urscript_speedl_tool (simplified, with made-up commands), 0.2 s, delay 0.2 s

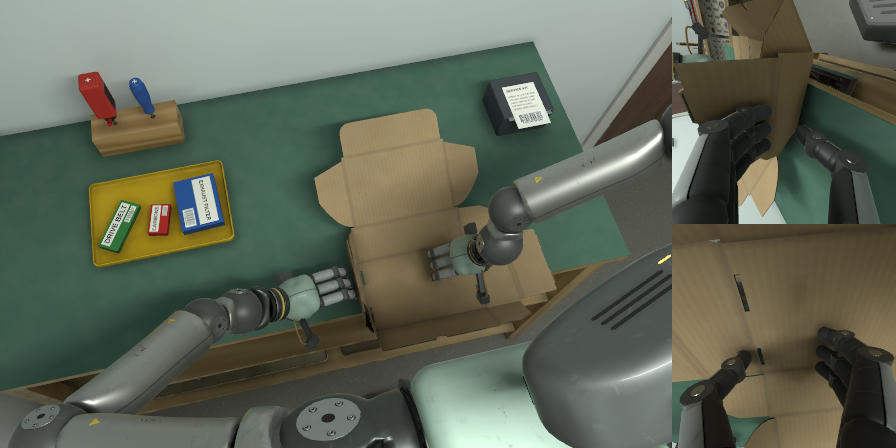R 255 1160 436, -11 97 22, -98 -6 -21, 75, tips 0 -47 145, 23 46 147, 0 45 147, -23 45 147. L 8 1100 353, 73 60 35, -58 80 -17, 27, tips 0 22 144, 23 -22 146, 0 -22 146, -23 -22 147. Base. Camera 2004, 0 91 41, 100 0 0

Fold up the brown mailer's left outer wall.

right: speedl(in_tool([0.000, 0.000, 0.000, 0.00, 0.00, 0.00]), a=5)
right: rq_move(111)
right: set_thumb([0.000, 0.000, 0.000])
right: set_index([0.000, -0.007, -0.003])
right: set_middle([0.000, 0.000, 0.000])
right: set_ring([0.000, 0.000, 0.000])
left: speedl(in_tool([0.017, -0.023, 0.068, -0.50, 0.00, 0.10]), a=5)
left: rq_move(196)
left: set_thumb([0.000, 0.000, 0.000])
left: set_index([0.000, 0.000, 0.000])
left: set_middle([0.000, 0.000, 0.000])
left: set_ring([0.000, 0.000, 0.000])
set_base([0.000, 0.000, 0.00])
